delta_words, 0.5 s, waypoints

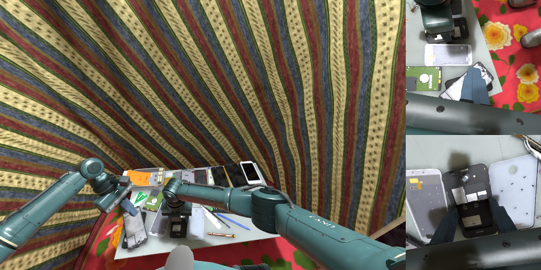R -97 676 309, 0 100 0, 100 0 -1, 52. L -242 548 273, 46 86 -20, -40 0 -92, 0. Base. Camera 953, 0 61 79, 100 0 0

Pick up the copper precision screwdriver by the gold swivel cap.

R right 24 up 35 near 7 ccw 9 close 5 L right 8 down 2 away 1 tipnear 1 ccw 2 tipright 2 B500500500
